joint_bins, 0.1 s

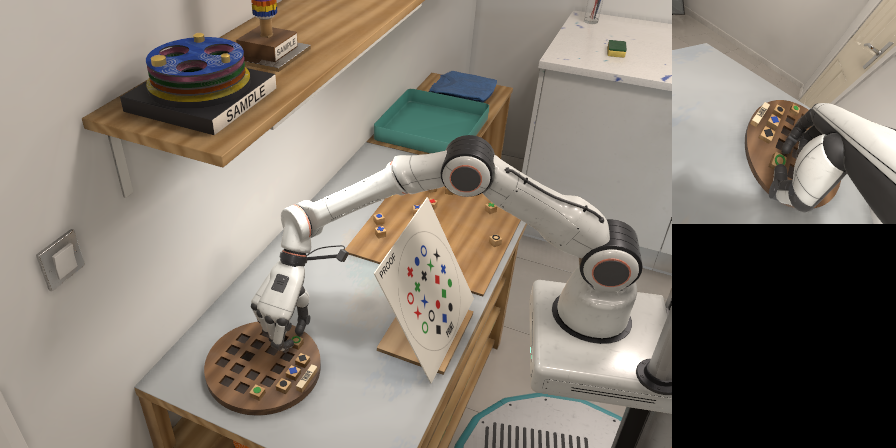R joints 1 54 70 26 68 -116, 729 121 793, -8 2 -100, 30 96 -1, 12, tips 24 39 156, 25 84 158, 9 62 97, -14 58 86, -31 57 78. Torso joints 485. Base. Camera 368 1173 1971, 18 -78 -60, -98 -22 -2

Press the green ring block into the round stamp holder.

127 128 127 128 128 129 50 127 124 130 127 132 128 128 128 128 128 127 131 128 128 128 128 128 128 128
